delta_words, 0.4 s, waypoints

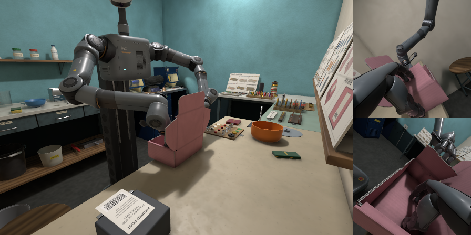R -10 364 660, 6 100 -3, 61 -1 79, 50, tips 17 13 123, 27 80 125, 6 80 124, -16 80 121. L 74 277 812, -29 86 -43, 48 52 71, 76, tips 17 0 124, 28 -92 125, 6 -93 125, -17 -92 121. Base. Camera 1204, 0 30 96, 100 1 0

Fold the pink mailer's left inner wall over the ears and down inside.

R left 2 down 12 near 1 tipaway 0 open 3t501500499i500504500m500500500r500500500 L left 16 down 30 near 26 tipaway 1 close 10t499496500i500505500m500508500r500508500 B500500500
